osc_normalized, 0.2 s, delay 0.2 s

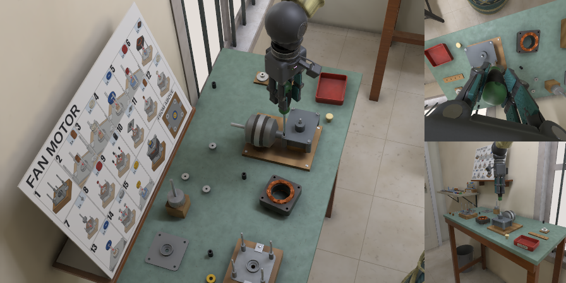R 679 -69 241, 0 -1 -100, 51 86 -1, 31. Camera 446 786 1278, 27 -53 -80, -93 -34 -9

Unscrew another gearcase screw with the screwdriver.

[-0.001, -0.005, 0.000, 0.000, 0.003, 0.626, 0.65]
